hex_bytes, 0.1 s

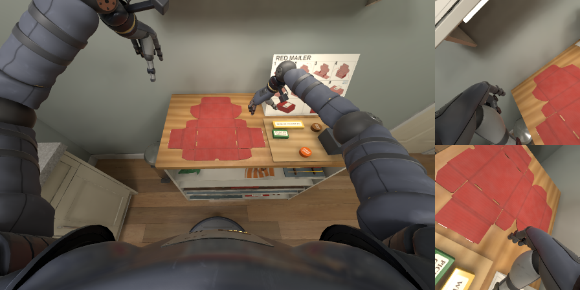R 236 529 552, 39 91 13, -92 38 12, 96, tips 15 -12 123, 21 106 124, 4 106 125, -13 107 122, -28 104 102. L -193 252 460, 0 100 0, 0 0 -100, 72, tips 15 12 123, 15 -105 124, 6 -44 75, -10 -41 66, -21 -39 60. Base. Head 0 57. Camera 1495, 0 84 54, 100 0 0

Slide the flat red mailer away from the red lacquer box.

8498327DB7DD8617A3000800800800800800800800800800800800800800800800800800800800800800410800800800800800800800800800800800800800800800800800800800800
